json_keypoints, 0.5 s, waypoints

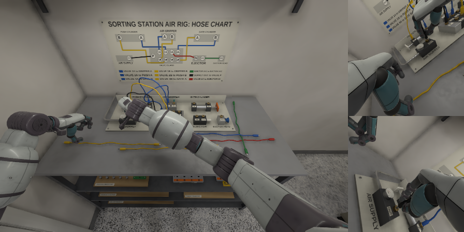R 722 260 100, 46 4 -88, 64 67 37, 0, tips 18 46 153, 36 68 156, 8 60 153. L 565 466 89, 5 -1 -100, -98 17 -5, 35, tips 23 -20 140, 23 -96 141, 8 -54 93. Base. Head 0 45. Camera 117 0 666, 71 0 -71, 0 -100 0
{"right": {"points": [666.7, 255.5, 206.5, 716.1, 253.6, 96.7, 728.9, 267.1, 104.0], "thumb": [18.0, 46.4, 153.2], "index": [35.6, 67.9, 156.3], "middle": [8.3, 59.7, 152.9]}, "left": {"points": [558.7, 466.8, 208.8, 538.1, 470.4, 87.5, 591.9, 461.3, 90.4], "thumb": [23.1, -20.1, 139.7], "index": [23.0, -96.4, 141.3], "middle": [8.1, -53.9, 93.0]}, "base": [0.0, 0.0, 0.000], "head": [-0.001, 0.785]}

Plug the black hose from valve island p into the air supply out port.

{"right": {"points": [673.1, 255.6, 202.5, 722.5, 253.7, 92.7, 735.3, 267.2, 100.1], "thumb": [22.6, 60.9, 149.0], "index": [31.8, 56.4, 152.4], "middle": [8.0, 56.7, 151.4]}, "left": {"points": [558.5, 466.5, 208.9, 537.7, 470.1, 87.6, 591.9, 461.0, 90.5], "thumb": [22.6, -19.4, 139.7], "index": [23.5, -96.7, 141.2], "middle": [8.0, -53.9, 93.1]}, "base": [-0.1, 0.0, 0.000]}
